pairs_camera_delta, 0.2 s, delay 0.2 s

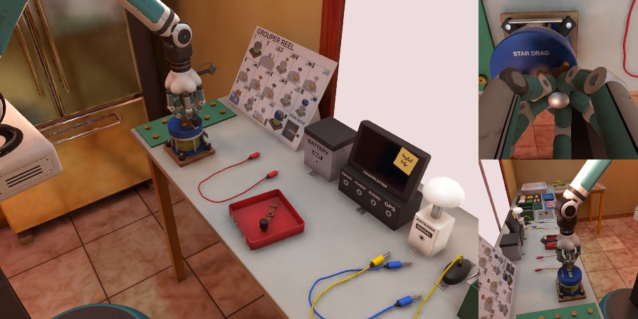R -158 -140 1277, 5 80 60, -38 57 -72, 18, tips 0 -16 146, 14 -9 146, 13 11 146, -5 17 145, -16 -5 147. Camera 810, -5 -80 -60

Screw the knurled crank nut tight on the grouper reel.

position x=+0 y=-1 z=-1 rotation rx=+0.6 ry=+9.8 rz=+7.5 grip=-16 thumb thumb_x=+0 thumb_y=+18 thumb_z=-12 index index_x=-19 index_y=+20 index_z=-15 middle middle_x=-26 middle_y=-17 middle_z=-20 ring ring_x=+0 ring_y=-30 ring_z=-17 little little_x=+30 little_y=+0 little_z=-19
